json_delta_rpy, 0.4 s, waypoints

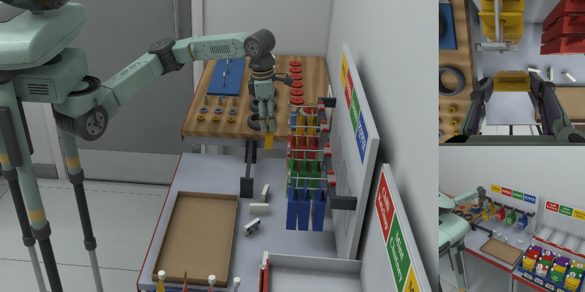R 756 145 221, 16 0 -99, 1 -100 1, 63. Base. Camera 767 -1146 918, -11 85 -52, 99 12 0

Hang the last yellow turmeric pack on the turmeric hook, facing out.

{"arm": {"position": {"x": 27.6, "y": 14.5, "z": 3.7}, "rotation": {"roll": 0.5, "pitch": -0.5, "yaw": 0.0}, "grip": 0.49}, "base": {"forward": -0.2, "left": -0.1, "turn_left": 0.0}}
